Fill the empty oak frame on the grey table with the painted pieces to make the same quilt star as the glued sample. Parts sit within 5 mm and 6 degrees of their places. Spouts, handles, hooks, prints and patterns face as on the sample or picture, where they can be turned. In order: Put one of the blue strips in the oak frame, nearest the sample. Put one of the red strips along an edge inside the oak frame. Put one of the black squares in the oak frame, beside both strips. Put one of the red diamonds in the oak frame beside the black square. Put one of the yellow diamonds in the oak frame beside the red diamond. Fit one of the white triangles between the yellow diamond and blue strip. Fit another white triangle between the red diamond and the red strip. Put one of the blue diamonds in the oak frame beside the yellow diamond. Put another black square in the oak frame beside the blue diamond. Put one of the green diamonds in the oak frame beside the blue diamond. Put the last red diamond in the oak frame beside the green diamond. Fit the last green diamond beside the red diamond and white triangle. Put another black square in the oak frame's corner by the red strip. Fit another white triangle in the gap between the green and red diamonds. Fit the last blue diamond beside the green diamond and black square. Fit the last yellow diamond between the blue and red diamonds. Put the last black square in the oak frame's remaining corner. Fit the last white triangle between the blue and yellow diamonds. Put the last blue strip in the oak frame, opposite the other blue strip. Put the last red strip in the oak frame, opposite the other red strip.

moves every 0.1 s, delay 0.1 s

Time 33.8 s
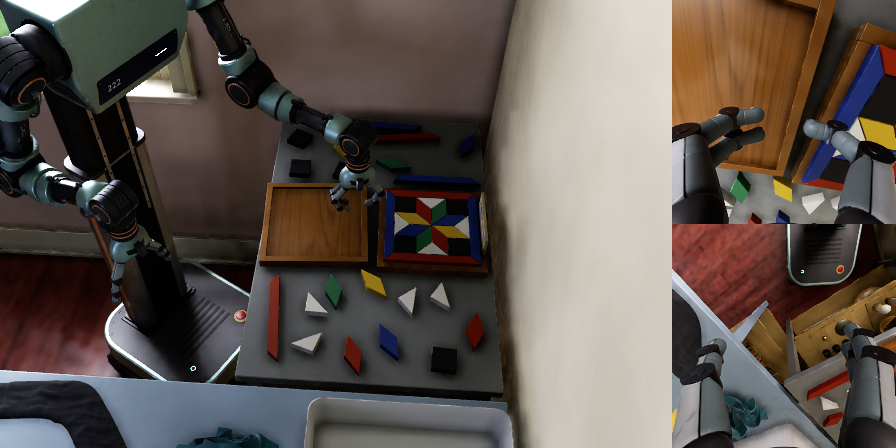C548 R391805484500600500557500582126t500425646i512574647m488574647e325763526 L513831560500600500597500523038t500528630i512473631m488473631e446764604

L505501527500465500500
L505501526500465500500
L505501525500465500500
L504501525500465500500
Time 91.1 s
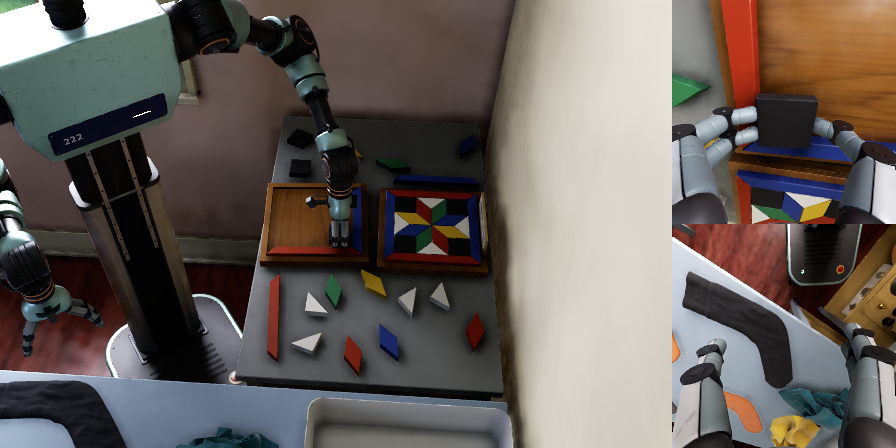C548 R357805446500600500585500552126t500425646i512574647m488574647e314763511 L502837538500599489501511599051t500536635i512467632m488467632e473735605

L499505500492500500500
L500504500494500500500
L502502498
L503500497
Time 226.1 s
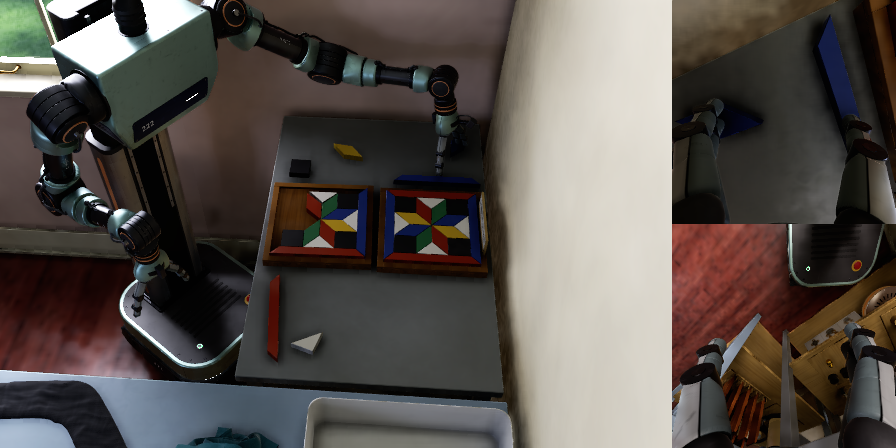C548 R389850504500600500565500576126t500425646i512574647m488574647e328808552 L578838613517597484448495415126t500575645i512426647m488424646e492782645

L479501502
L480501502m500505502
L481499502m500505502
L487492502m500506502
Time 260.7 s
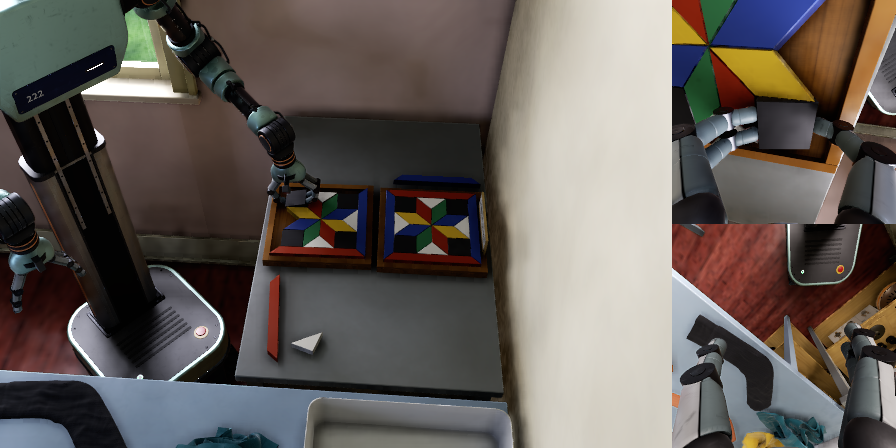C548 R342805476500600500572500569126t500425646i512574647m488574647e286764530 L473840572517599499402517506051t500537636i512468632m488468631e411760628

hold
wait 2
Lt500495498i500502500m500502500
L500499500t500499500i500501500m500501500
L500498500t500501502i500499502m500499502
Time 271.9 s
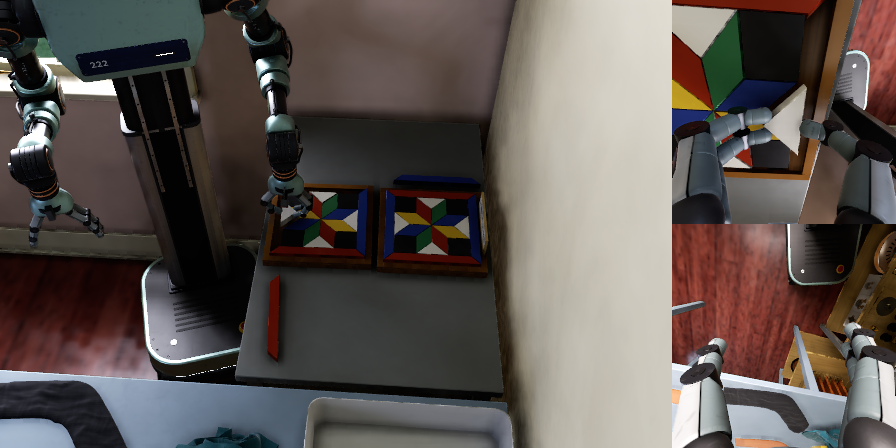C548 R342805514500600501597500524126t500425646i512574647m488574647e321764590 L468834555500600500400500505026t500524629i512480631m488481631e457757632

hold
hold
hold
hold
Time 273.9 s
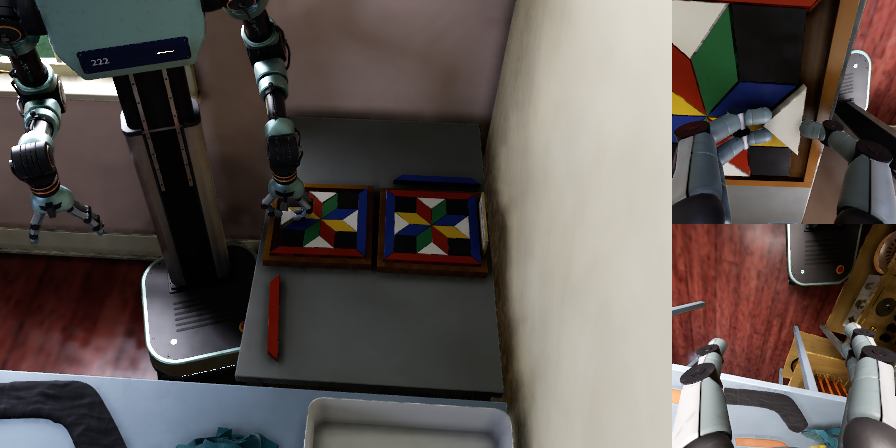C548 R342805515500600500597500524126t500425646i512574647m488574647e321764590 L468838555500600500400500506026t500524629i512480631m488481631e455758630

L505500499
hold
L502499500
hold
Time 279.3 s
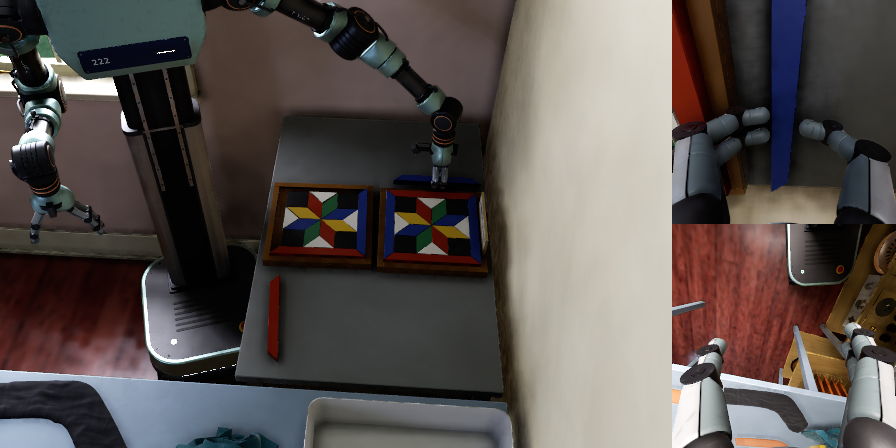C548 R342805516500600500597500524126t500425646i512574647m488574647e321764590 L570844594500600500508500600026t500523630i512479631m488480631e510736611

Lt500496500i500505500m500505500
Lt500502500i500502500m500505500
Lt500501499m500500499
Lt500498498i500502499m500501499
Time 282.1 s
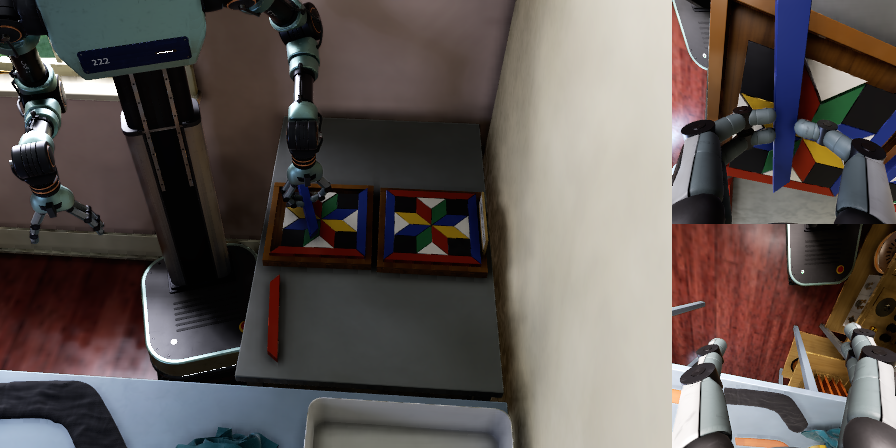C548 R342805515500600500597500524126t500425646i512574647m488574647e321764590 L474832560500600500599500512017t500519630i512484631m488484630e463753636

L467502489500514500500
L479503493500509500500
L490502497
hold
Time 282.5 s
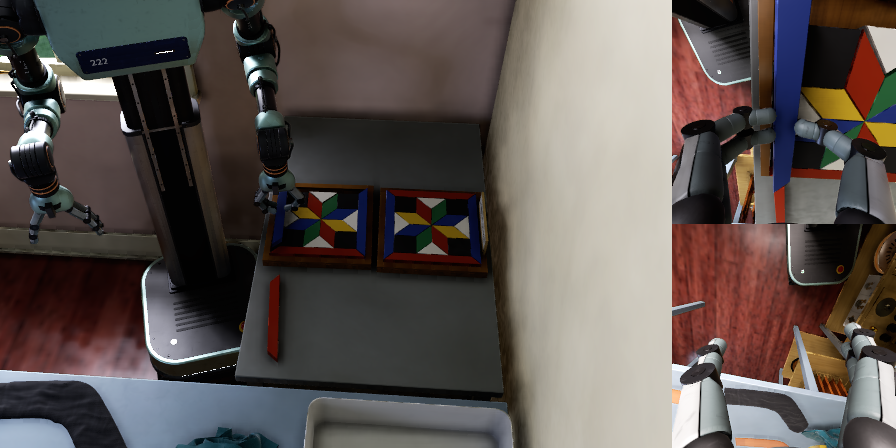C548 R342805515500600500597500524126t500425646i512574647m488574647e321764590 L461833556500600500600500495017t500519630i512484631m488484630e446758632

hold
hold
hold
L499500500500501500500
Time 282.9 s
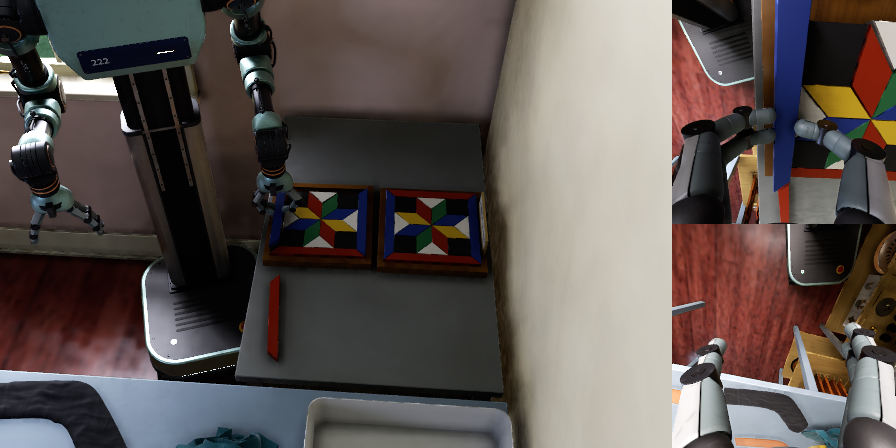C548 R342805515500600500597500524126t500425646i512574647m488574647e321764590 L461833556500600500600500495017t500519630i512484631m488484630e446758632

L499500501
L499500502500501500500
L499502503
L499504502
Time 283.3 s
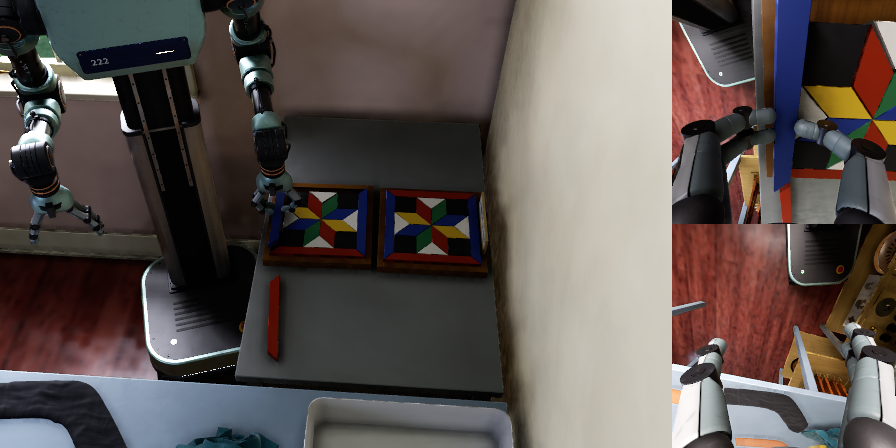C548 R342805515500600500597500524126t500425646i512574647m488574647e321764590 L461834557500600500600500493017t500519630i512484631m488484630e445757633

L499505501
L500505500
L500506500
L500506500
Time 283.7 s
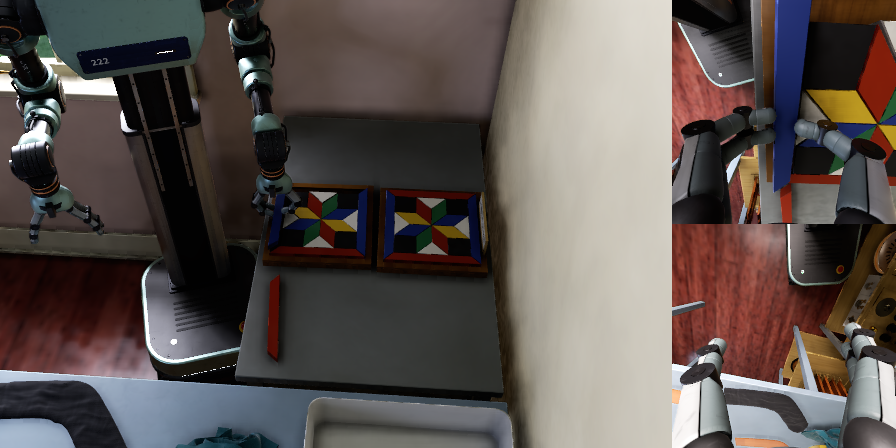C548 R342805515500600500597500524126t500425646i512574647m488574647e321764590 L461836557500600500600500493017t500519630i512484631m488484630e445758632

L501504500
L504502500
L505500500
L503501499502500500500
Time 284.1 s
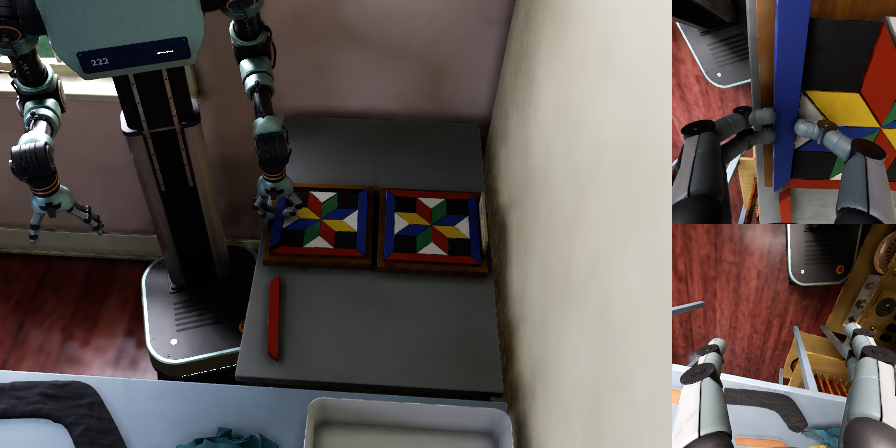C548 R342805515500600500597500524126t500425646i512574647m488574647e321764590 L462838557500600500600500493017t500519630i512484631m488484630e447758632

L500502499504500500500
L499502497
L498501496
L499500498498500500500
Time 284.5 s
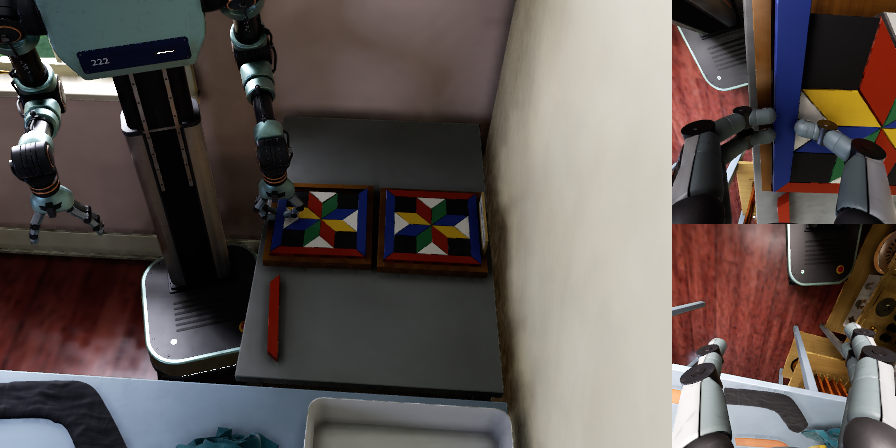C548 R342805515500600500597500524126t500425646i512574647m488574647e321764590 L462839556500600503600500493017t500519630i512484631m488484630e446759629

L499500500496500500500
hold
L499499501
hold
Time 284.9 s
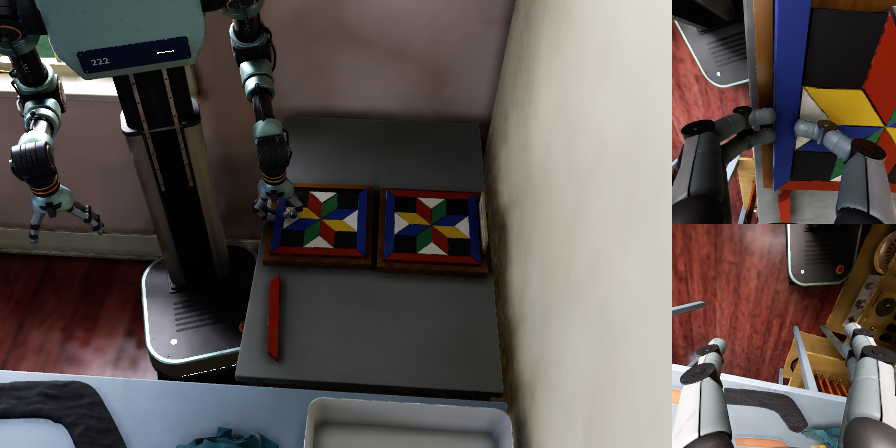C548 R342805516500600500597500524126t500425646i512574647m488574647e321764590 L461839556500600500600500493017t500519630i512484631m488484631e446759630

hold
hold
L499501501t500495498i500503499m500503499
Lt500499500i500501500m500501500
Lt500501500i500499500m500499500
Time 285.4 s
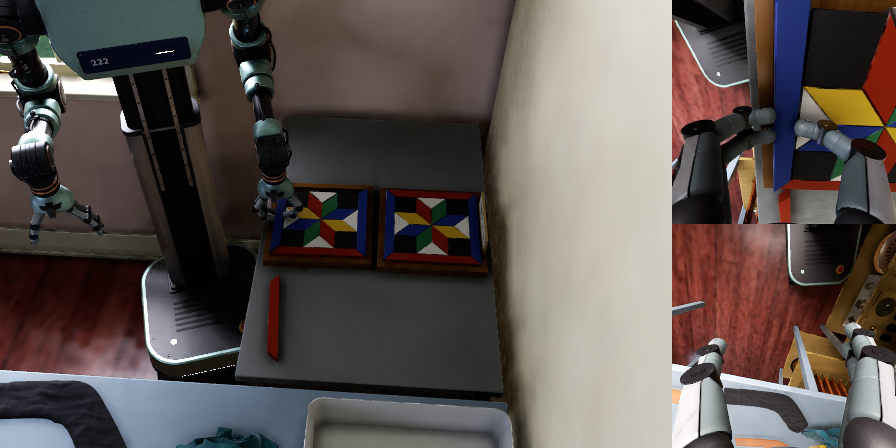C548 R342805515500600500597500524126t500425646i512574647m488574647e321764590 L461839556500600500600500494018t500519630i512484631m488485631e445758631

Lt500503500i500497500m500497500
L500499500t500504500i500496500m500496500
L500498499t500505500i500494500m500494500
L501495495t500509501i500491500m500491500
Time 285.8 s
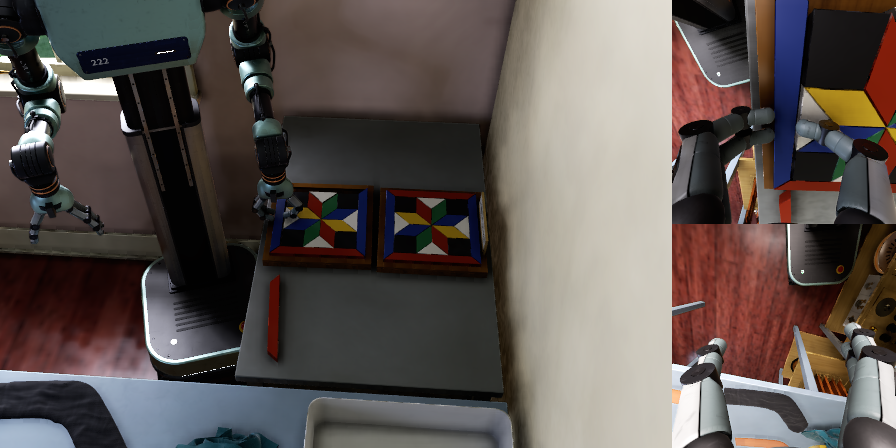C548 R342805515500600500597500524126t500425646i512574647m488574647e321764590 L461839556500600500600500493023t500522630i512481631m488482631e445759631

L500493489t500506500m500492500
L500494476500499500500
L500496462t500500499
L500497450500498500500
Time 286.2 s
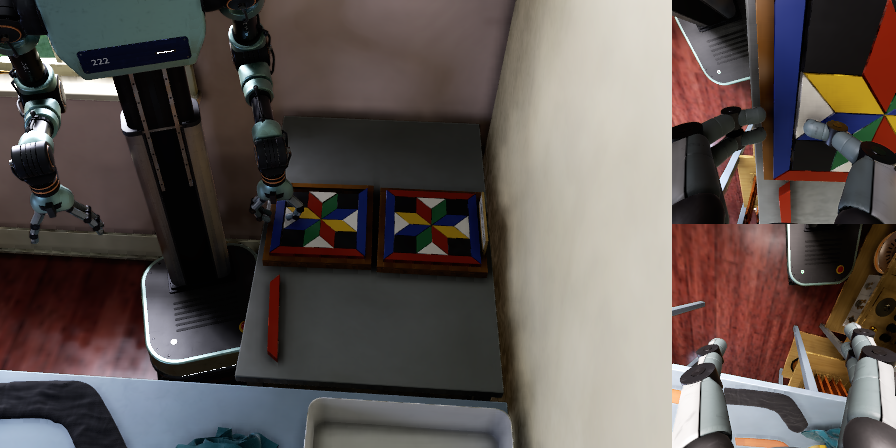C548 R342805516500600500597500524126t500425646i512574647m488574647e321764590 L461837549500600500600500494038t500529630i512474631m488473631e444762623

L500496442500498500500
L500497440500498500500
L500498438500498500500
L500499438500498500500
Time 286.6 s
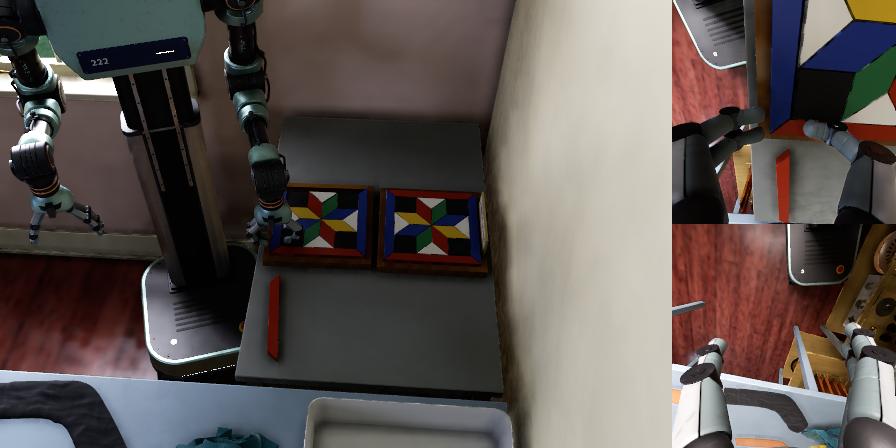C548 R342805515500600500597500524126t500425646i512574647m488574647e321764590 L461836526500600500600500497038t500528629i512473631m488473631e442769599

L500499439500498500500
L500501441500498500500
L500501440499497500500
L500503447
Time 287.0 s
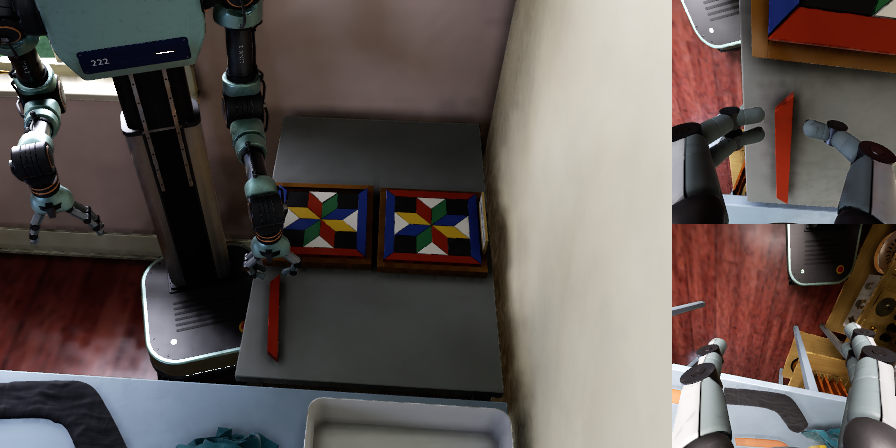C548 R342805515500600500597500524126t500425646i512574647m488574647e321764590 L461836500500600501600500500038t500528629i512473631m488473631e444768574

L499504457499498500500
L500506469
L500507482
L501505492
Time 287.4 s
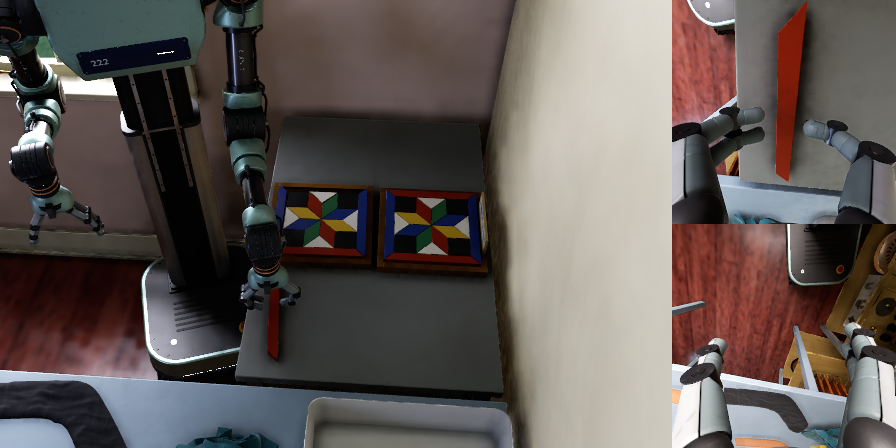C548 R342805515500600500597500524126t500425646i512574647m488574647e321764590 L461839484500600500600500502038t500528629i512473631m488473631e447763559

hold
hold
L500499501
hold
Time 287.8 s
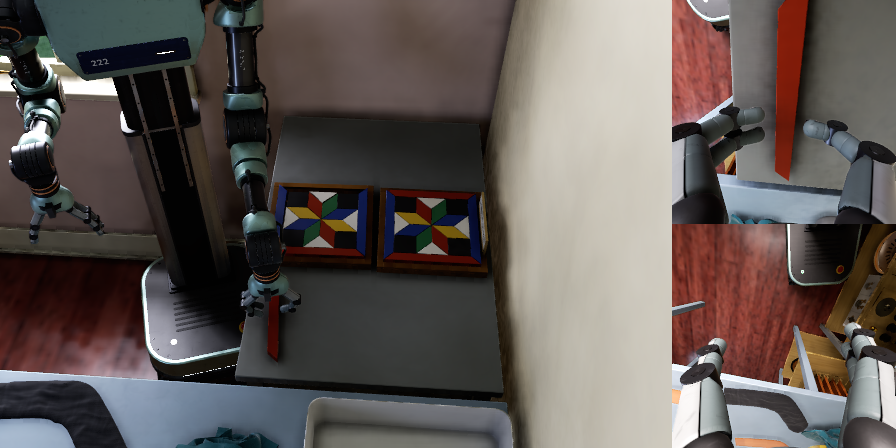C548 R342805515500600500597500524126t500425646i512574647m488574647e321764590 L461840482500600500600500502038t500528629i512473631m488473631e447763559

hold
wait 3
L500499502
hold
hold
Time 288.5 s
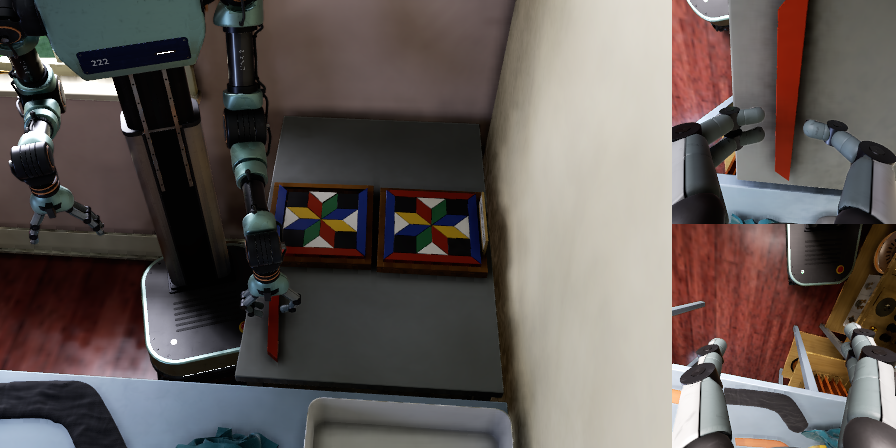C548 R342805515500600500597500524126t500425646i512574647m488574647e321764590 L461840482500600500600500502038t500528629i512473631m488473631e447763559

hold
L502506500t500494500i500505500m500505500
L502512500
L502512501500499500500i500505500m500505500
L500507501i500505500m500505500
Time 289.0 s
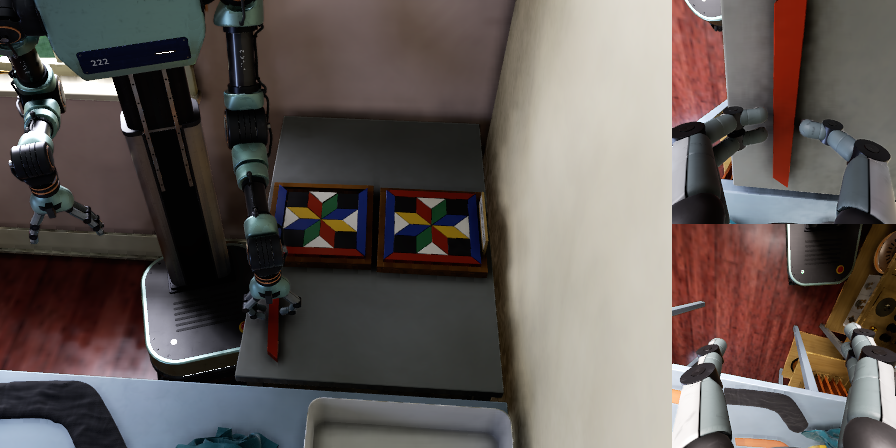C548 R342805515500600500597500524126t500425646i512574647m488574647e321764590 L462844482500600500600500503028t500523629i512478631m488477631e448762558

L500503500500500500500t500499500i500505500m500505500
Lt500498500i500505500m500505500
Lt500497500i500505500m500505500
Lt500497500i500505500m500505500
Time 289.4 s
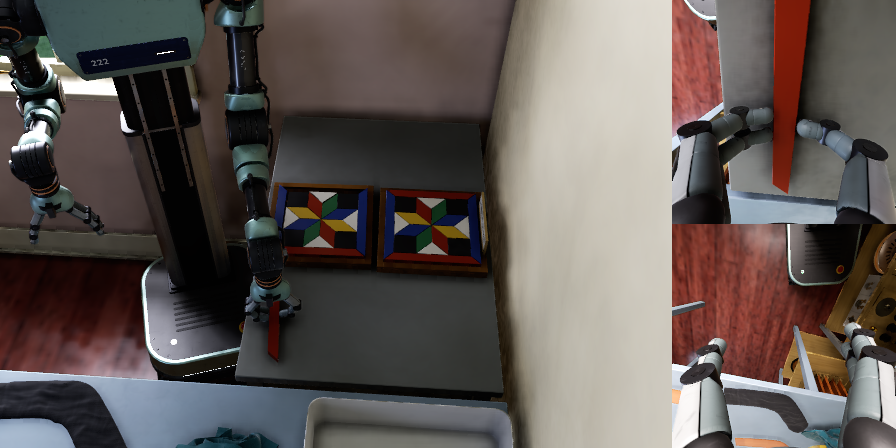C548 R342805515500600500597500524126t500425646i512574647m488574647e321764590 L462844482500600500600500503021t500521630i512483631m488483631e448762557

Lt500501500i500505500m500505500
Lt500500499i500501499m500501499
Lt500497498i500502498m500502498
Lt500494497i500503497
L500499501t500496499i500501499m500501499
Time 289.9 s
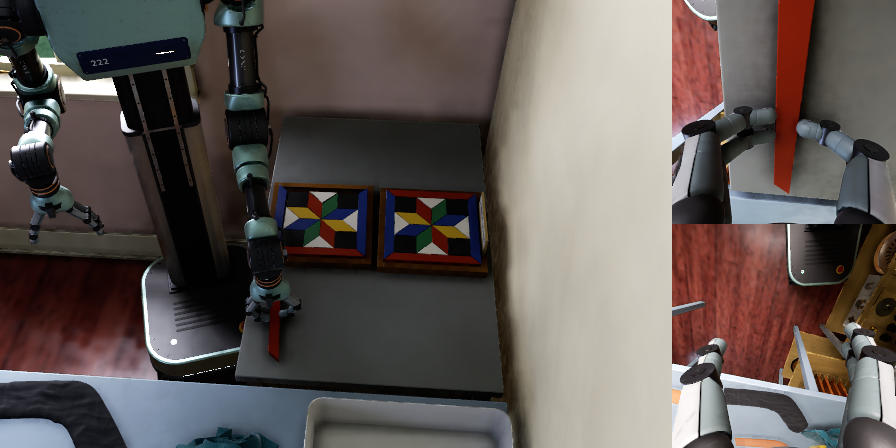C548 R342805515500600500597500524126t500425646i512574647m488574647e321764590 L462844482500600500600500503019t500520629i512484630m488484630e448762557

Lt500496499i500503499m500503499
hold
L500497501
L500487501
L500477502
L501471506500498500500
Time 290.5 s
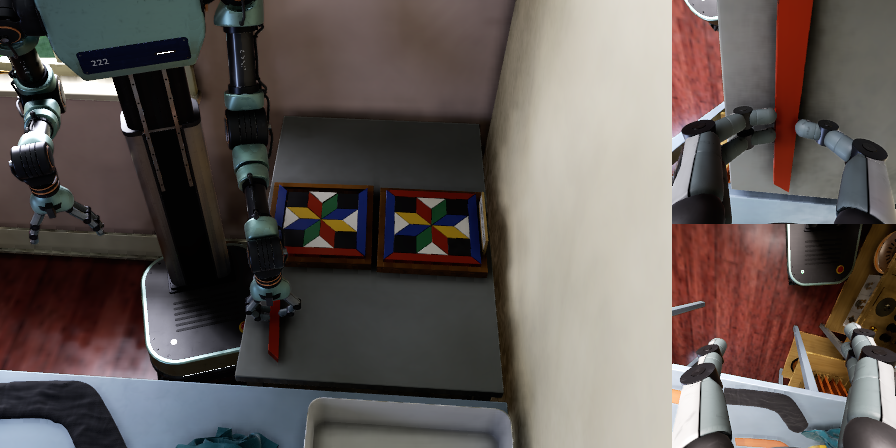C548 R342805515500600500597500524126t500425646i512574647m488574647e321764590 L462841482500600500600500503018t500520630i512485631m488485630e447763559

L503473512500495500500t500495498i500504499m500504499
L507482525500489500500
L511491538500484500500t500494497i500505498m500505498
L515497551500479500500
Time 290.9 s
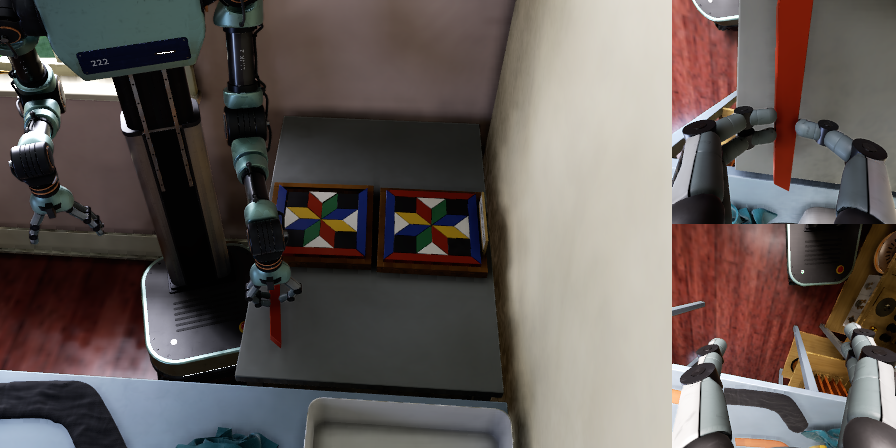C548 R342805515500600500597500524126t500425646i512574647m488574647e321764590 L464833489500600500599500513017t500520630i512485631m488485631e447766569

L518498559500475500500
L518498563500473500500
L517497562500473500500
L517498561501474500500
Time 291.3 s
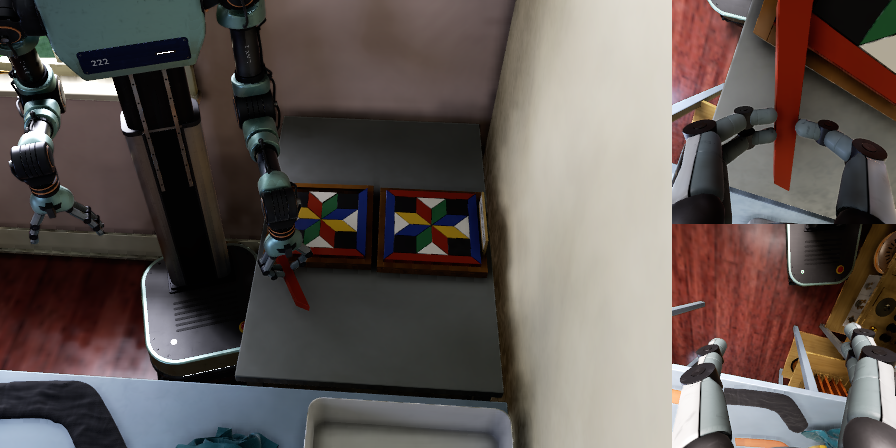C548 R342805515500600500597500524126t500425646i512574647m488574647e321764590 L471832513500600499589500546017t500520630i512485631m488485631e453769593

L518499562501474500500
L518500561500474500500
L518500562500473500500
L518500562500473500500
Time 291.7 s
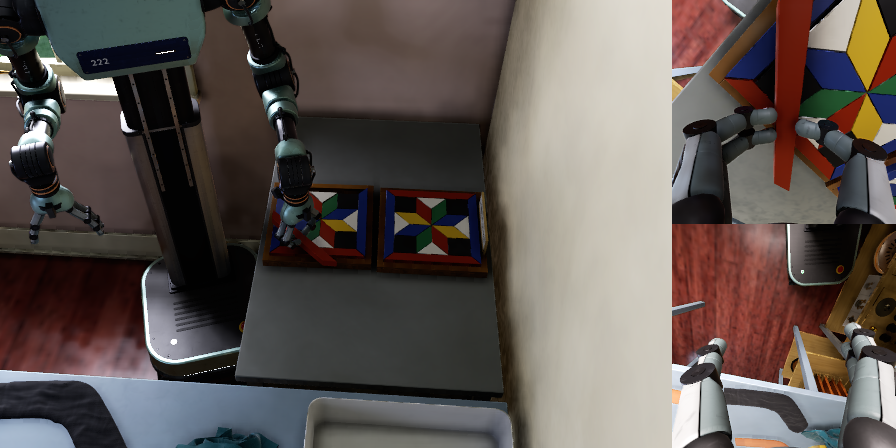C548 R342805515500600500597500524126t500425646i512574647m488574647e321764590 L478832538500600500566500575017t500520630i512485631m488485631e467762619

L518501563500473500500
L517502562500473500500
L517502561500474500500
L515501553500477501500
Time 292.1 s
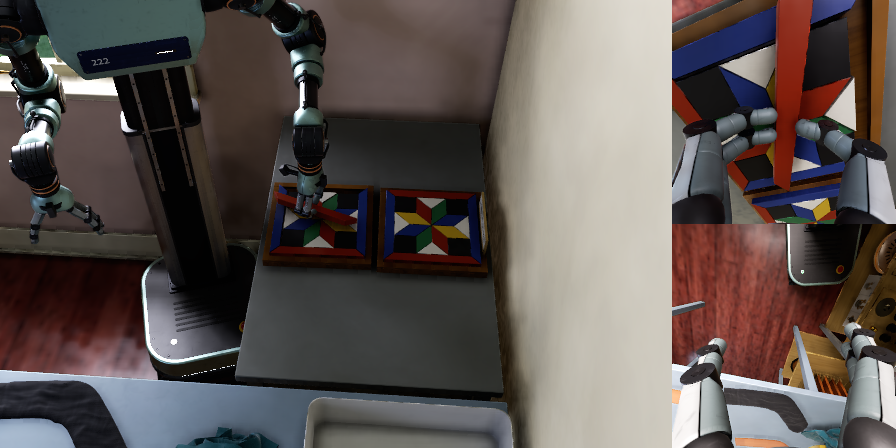C548 R342805516500600500597500524126t500425646i512574647m488574647e321764590 L485832563500600500533500594017t500520630i512485631m488485631e486741638

L513501546501480501500
L509502532501485500500t500493496i500505498
L505502520500490500500
L502501509
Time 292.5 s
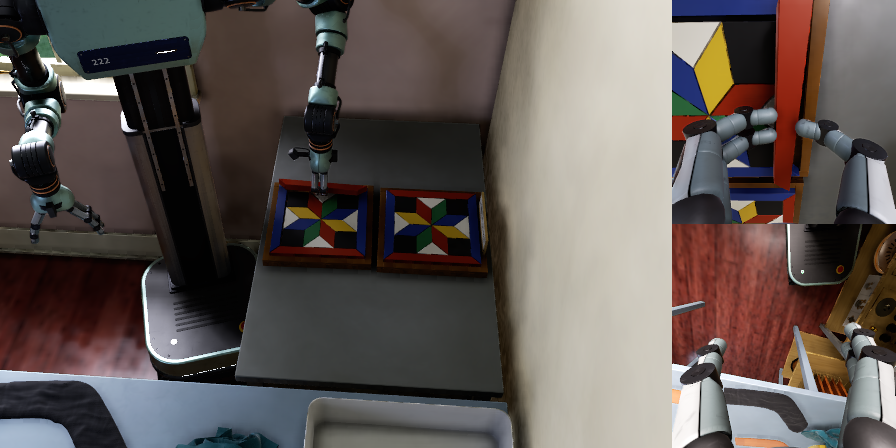C548 R342805516500600500597500524126t500425646i512574647m488574647e321764590 L490833580500600500509500600017t500520630i512485631m488485631e498725642

hold
hold
hold
hold
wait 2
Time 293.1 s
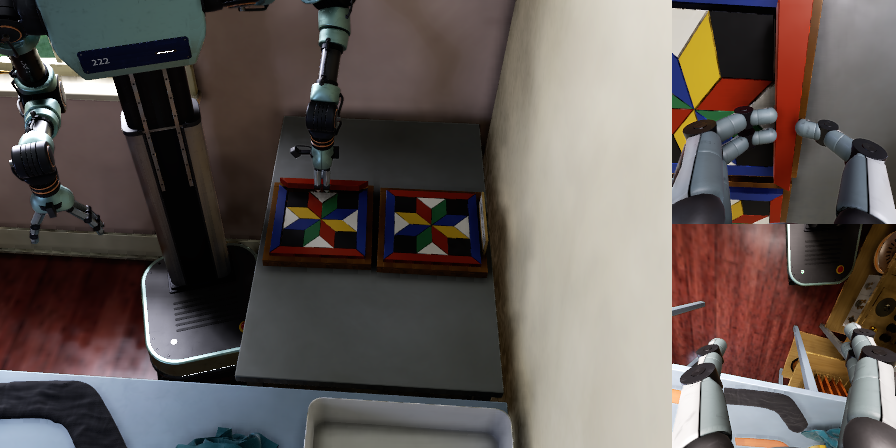C548 R342805515500600500597500524126t500425646i512574647m488574647e321764590 L491834581499600500506500600017t500520630i512485631m488485631e498725642

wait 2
L499499501
L498499503
L498501504
L499503503
L499504501
L499505500
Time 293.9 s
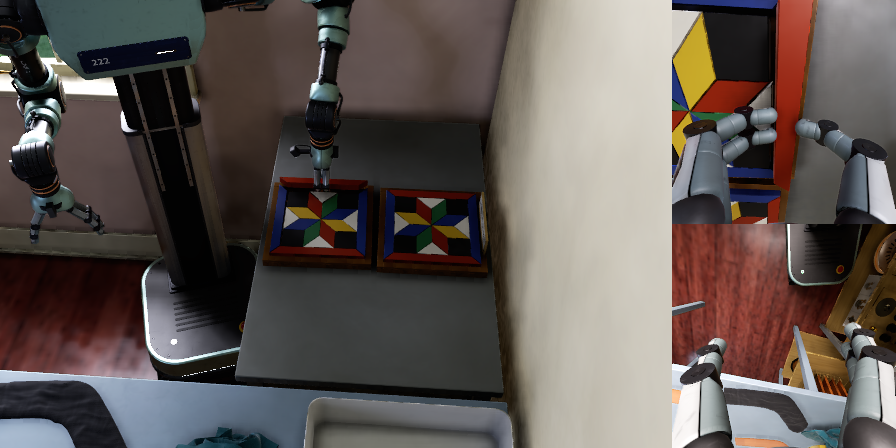C548 R342805515500600500597500524126t500425646i512574647m488574647e321764590 L490835582499600500506500600017t500520630i512485631m488485631e497725643

L499505500
L499505499
L499503498
L498501496
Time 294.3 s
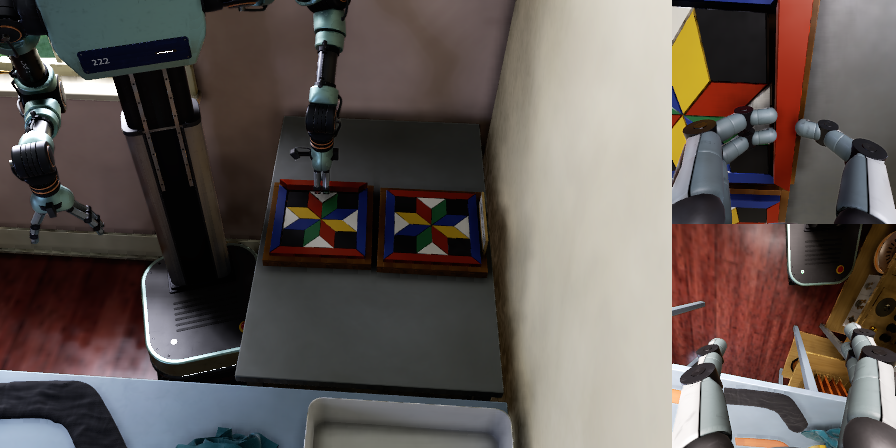C548 R342805515500600500597500524126t500425646i512574647m488574647e321764590 L490837582499600500506500600017t500520630i512485631m488485631e494728643

L497500495
L498501497500500503500
L500502499500500504500
L503501500
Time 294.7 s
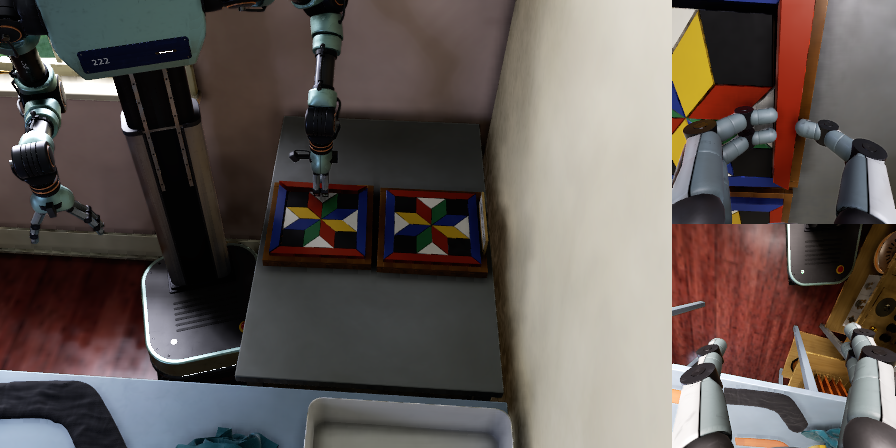C548 R342805516500600500597500524126t500425646i512574647m488574647e321764590 L490838581497600500507500600017t500520630i512485631m488485631e494730643

L503501501
L501501501500500498500
L499502501500500496500
hold
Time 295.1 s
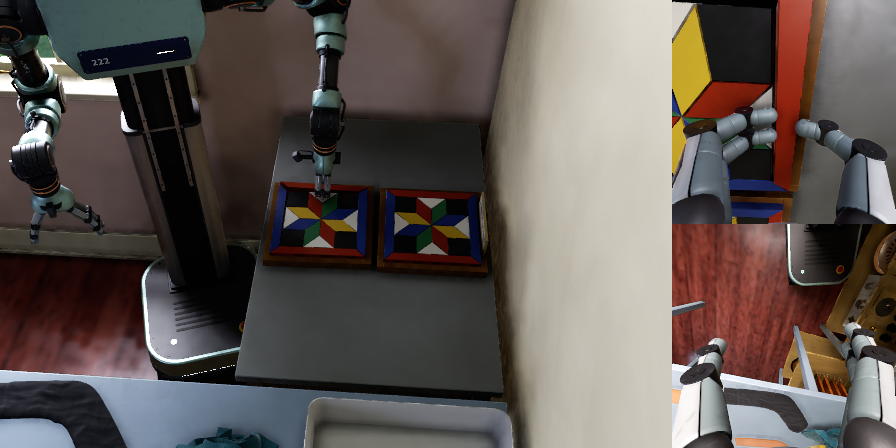C548 R342805515500600500597500524126t500425646i512574647m488574647e321764590 L491839581497600500506500600017t500520630i512485631m488485631e492730643

hold
L499499500
hold
hold
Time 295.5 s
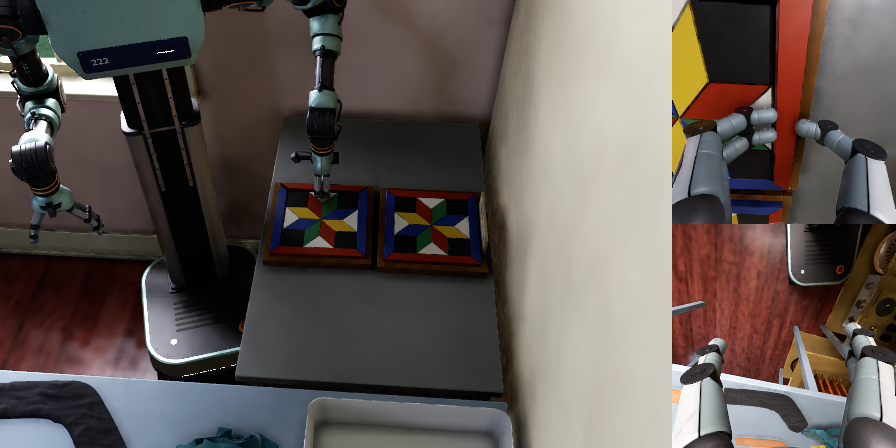C548 R342805515500600500597500524126t500425646i512574647m488574647e321764590 L491839581499600500506500600017t500520630i512485631m488485631e492731643

Li500504499m500504499
L499500500t500497498i500502499m500502499
Lt500501500i500499500m500499500
Lt500502500i500498500m500498500
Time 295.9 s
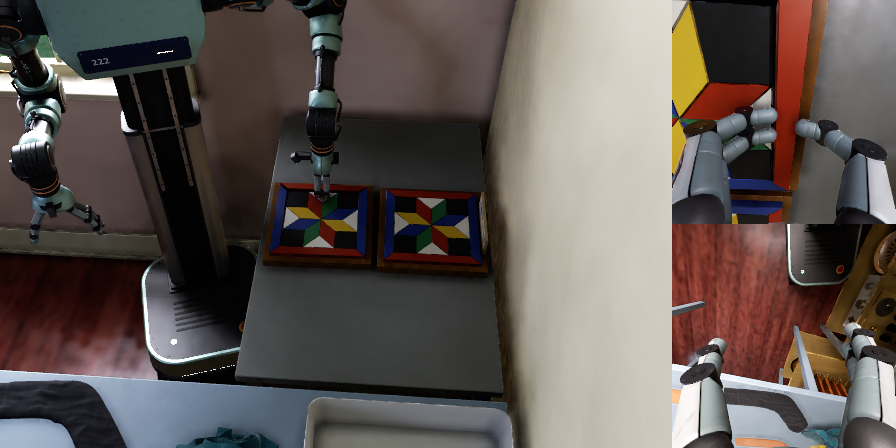C548 R342805515500600500597500524126t500425646i512574647m488574647e321764590 L490839581499600500506500600017t500520630i512485631m488485631e492731643

Lt500503500i500496500m500496500
L500497500t500505500i500495500m500495500
L500488500t500509501i500488500m500488500
L499479500t500513503i500481504m500482504
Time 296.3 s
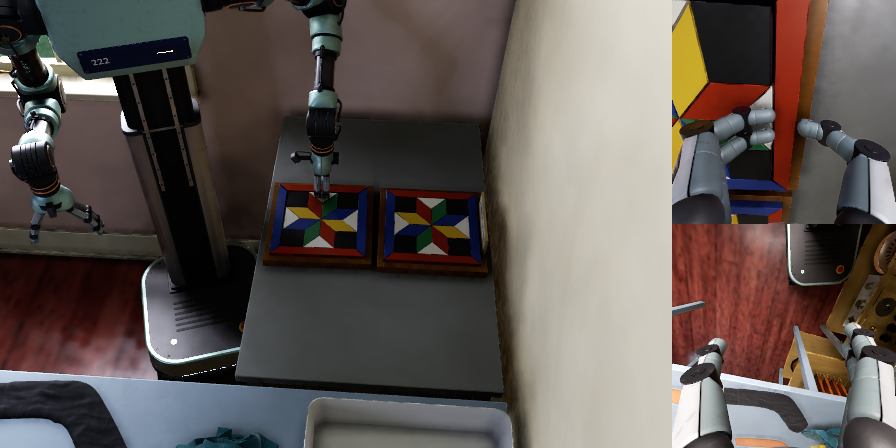C548 R342805516500600500597500524126t500425646i512574647m488574647e321764590 L491838581499600500506500600025t500524630i512482631m488481631e494729643

L499479497t500515510i500476515m500476515
L498483492t500522514i500476515m500476515
L496477483t500523511i500477510m500476510
L493467475500500499500t500518506i500485503
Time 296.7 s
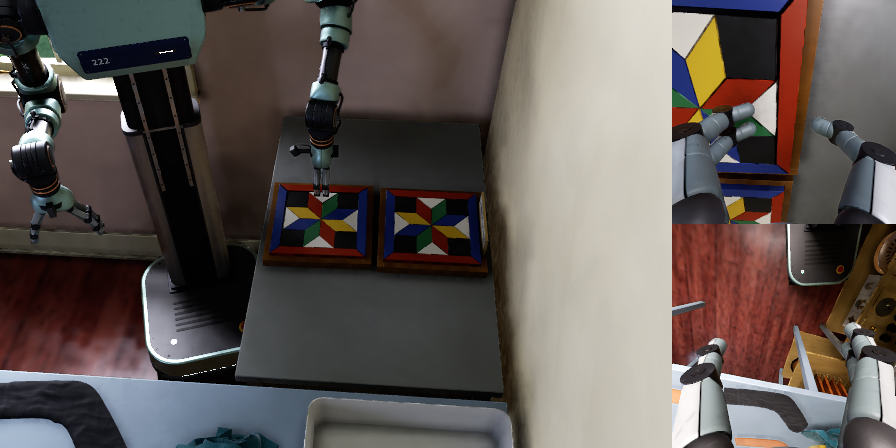C548 R342805515500600500597500524126t500425646i512574647m488574647e321764590 L490830579499600500506500600074t500545642i512454645m488454645e503722639

L491457466t500510502m500491501
L490451461i500496500
L491454464
L492460469
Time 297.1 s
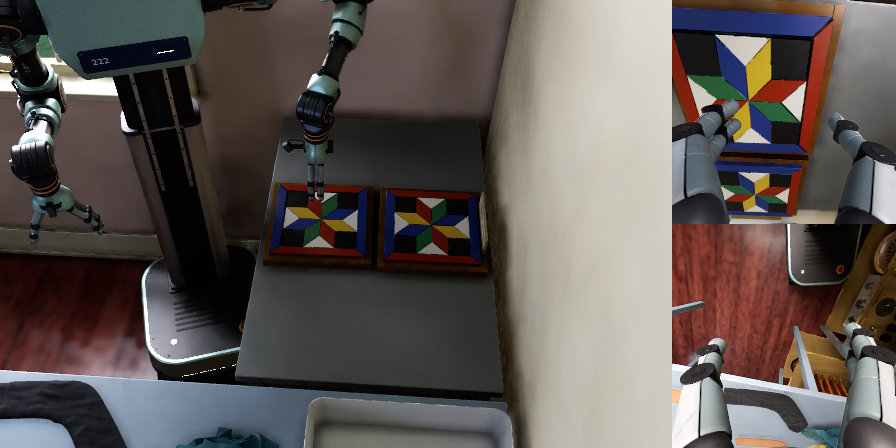C548 R342805515500600500597500524126t500425646i512574647m488574647e321764590 L487813565500600500506500600099t500559646i512443647m488442647e516713626

L494471478
L496481486
L497490495
hold
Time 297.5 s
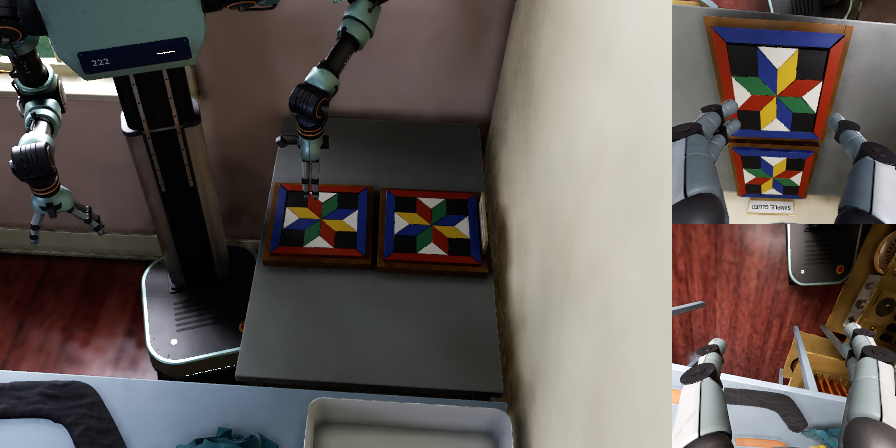C548 R342805515500600500597500524126t500425646i512574647m488574647e321764590 L485802557500600500506500600099t500559646i512442647m488442647e520710619

L499499501
hold
hold
L499500500
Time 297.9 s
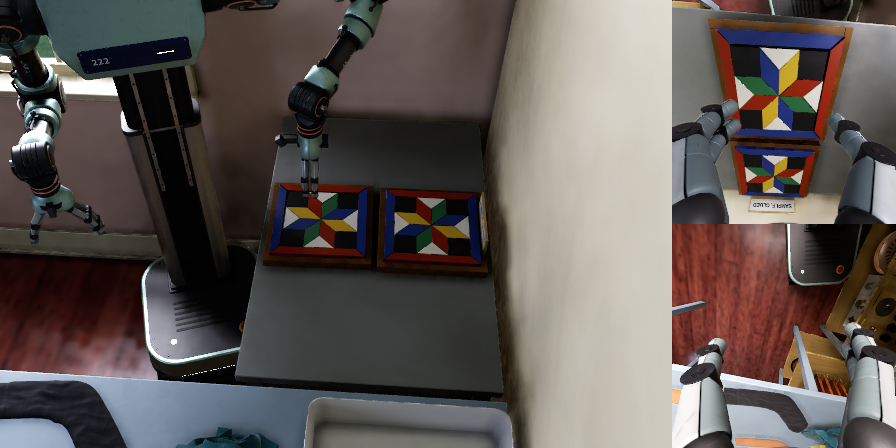C548 R342805515500600500597500524126t500425646i512574647m488574647e321764590 L485802557500600500506500600099t500559646i512442647m488442647e521709618

hold
hold
hold
hold
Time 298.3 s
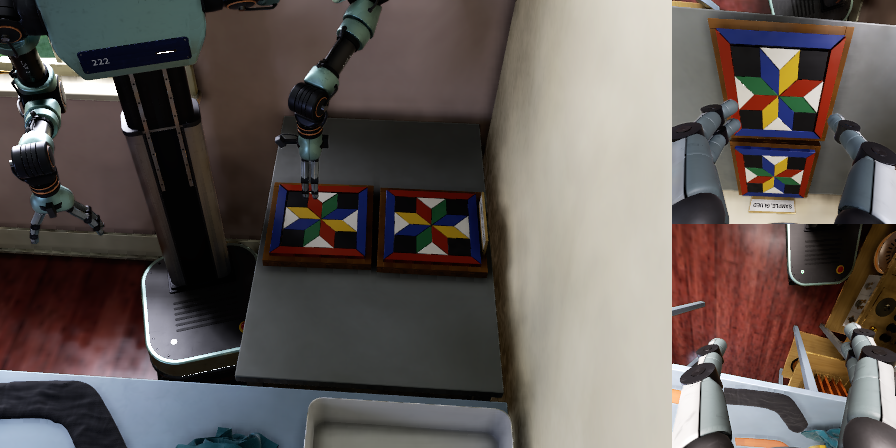C548 R342805515500600500597500524126t500425646i512574647m488574647e321764590 L485802557500600500506500600099t500559646i512442647m488442647e520710619

hold
hold
hold
hold
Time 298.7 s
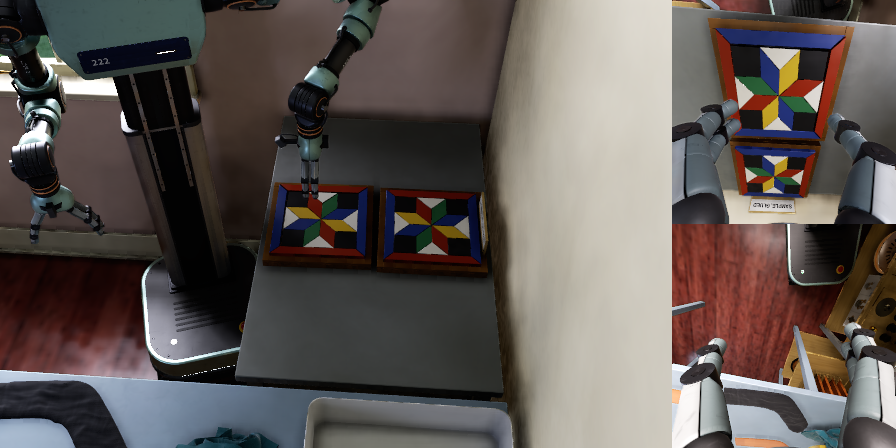C548 R342805515500600500597500524126t500425646i512574647m488574647e321764590 L485802557500600500506500600099t500559646i512442647m488442647e520710619

hold
hold
hold
hold
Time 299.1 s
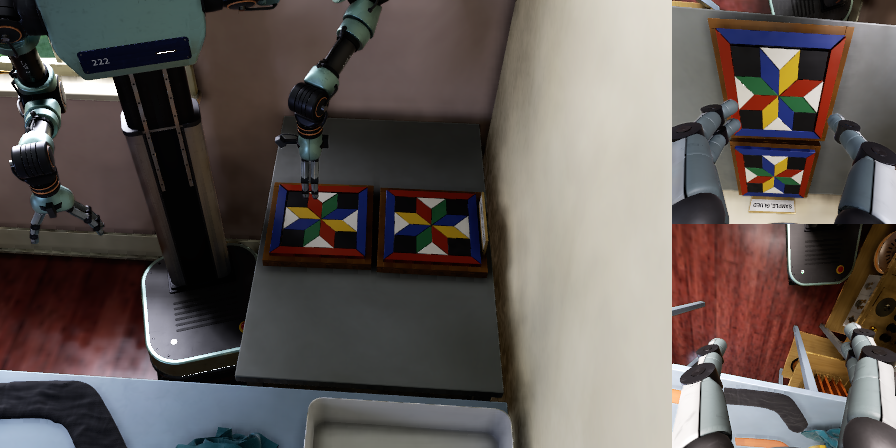C548 R342805515500600500597500524126t500425646i512574647m488574647e321764590 L485802557500600500506500600099t500559646i512442647m488442647e520710619

done
